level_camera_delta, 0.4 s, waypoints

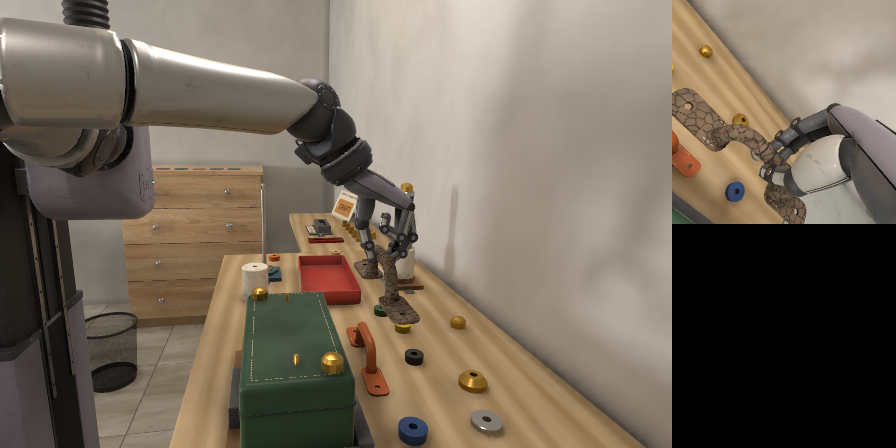R 63 150 511, 0 100 0, 98 0 17, 11, tips 12 26 104, 19 50 105, 5 50 105, -9 36 47. Base. Camera 1168, 0 21 98, 100 -2 0

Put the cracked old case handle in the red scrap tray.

R499499500500500500489t501515495i500493497m500493497r500500500 B544500500
